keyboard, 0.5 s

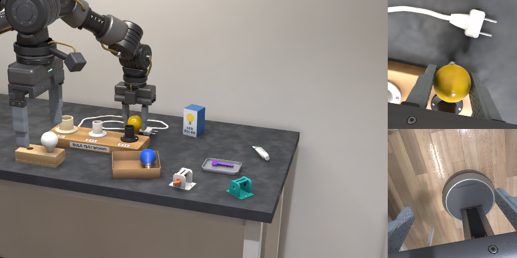R -254 420 1048, 0 100 0, -27 0 -96, 110. L -149 688 1764, 0 100 0, 96 0 -27, 44. Camera 1541, 1 37 93, 100 -3 0

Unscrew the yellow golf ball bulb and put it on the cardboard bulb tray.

L> a1 r61 s13 k1 e1 x5
